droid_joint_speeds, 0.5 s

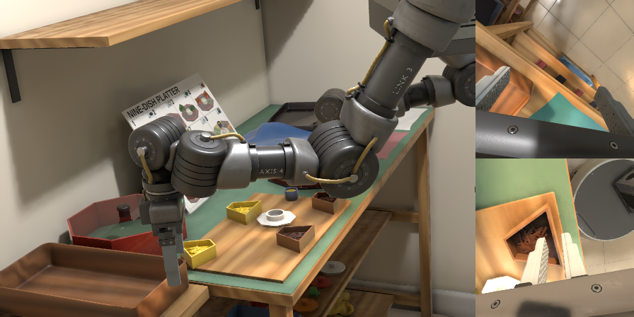R joints -32 2 -3 122 24 -90 -83, 203 -285 50, 0 0 -100, -88 47 0, 19. L joints 25 -10 16 84 -44 -112 32, 545 218 156, 0 0 -100, 0 100 0, 110. Torso joints 941. Base. Camera 412 1339 695, 1 -95 -31, -99 2 -10

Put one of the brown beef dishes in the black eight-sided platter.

[0.01, -0.06, 0.05, -0.07, 0.00, 0.06, -0.07, 0.83, 0.00, 0.00, 0.00, 0.00, 0.00, 0.00, 0.00, 0.00, 0.000, 0.000, 0.000, 0.000]
